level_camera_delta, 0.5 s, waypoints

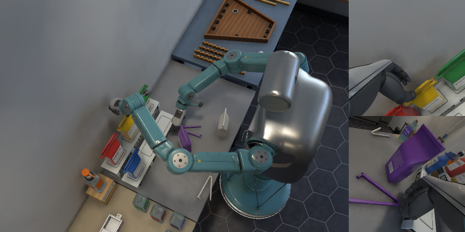R -80 1607 754, -7 100 4, -50 0 -87, 24, tips 15 27 124, 21 66 125, 4 66 125. L -310 1292 678, 1 100 2, 90 0 -44, 27, tips 15 -26 124, 21 -68 126, 4 -68 125. Base. Camera 1641, -6 89 45, 100 6 0

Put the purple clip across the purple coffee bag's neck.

R500520499500500500501t500500500i500500500m500500500 L500500500500500500501t500500500i500500500m500500500 B500500500
